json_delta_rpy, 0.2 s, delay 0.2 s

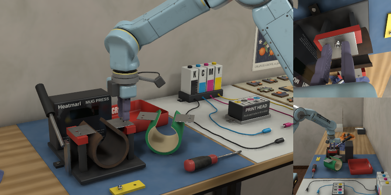R 466 326 133, 0 1 -100, -100 3 0, 18. Camera -409 760 497, 83 -47 -31, -49 -87 0

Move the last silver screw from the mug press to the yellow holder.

{"arm": {"position": {"x": 2.6, "y": 2.6, "z": -0.1}, "rotation": {"roll": 0.1, "pitch": 0.0, "yaw": -23.6}}}
